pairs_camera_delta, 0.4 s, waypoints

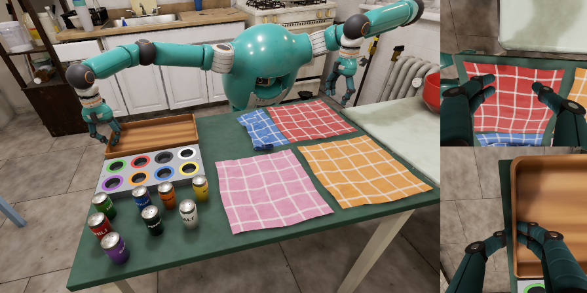R -390 -20 805, 6 78 62, 98 -18 13, 3, tips 0 -9 145, 12 11 146, -12 11 146. L 438 -188 850, 6 79 61, 21 59 -78, 61, tips 0 40 145, 12 -39 147, -12 -39 147. Base. Camera 480, -6 -79 -61

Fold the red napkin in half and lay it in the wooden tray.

R: position x=+0 y=+0 z=+0 grip=+20 thumb thumb_x=+0 thumb_y=-13 thumb_z=+0 index index_x=+0 index_y=+11 index_z=+0 middle middle_x=+0 middle_y=+11 middle_z=+0 | L: position x=+0 y=+0 z=+0 grip=+1 thumb thumb_x=+0 thumb_y=+1 thumb_z=+0 index index_x=+0 index_y=+0 index_z=+0 middle middle_x=+0 middle_y=+0 middle_z=+0 | base forward=+0 left=+0 turn_left=+0.0
